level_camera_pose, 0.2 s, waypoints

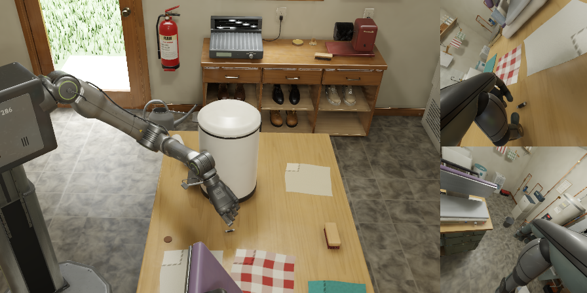R -692 766 475, 0 100 0, 69 0 -72, 114, tips 18 -13 147, 25 124 148, 5 125 149, -15 125 145, -33 123 122. L 30 1290 1240, 23 96 16, -47 -3 88, 15, tips 20 -33 128, 20 -80 129, 7 -52 88, -12 -48 78, -26 -47 71. Camera 2253, 0 60 80, 100 -1 0
R327691369500600500569500428114t500500500i500500500m500500500r500500500l500500500 L508823560523596516453497588015t500500500i500500500m500500500r500500500l500500500

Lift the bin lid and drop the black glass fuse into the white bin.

L509824561524596518452496587016t500501501m500500499r500499500
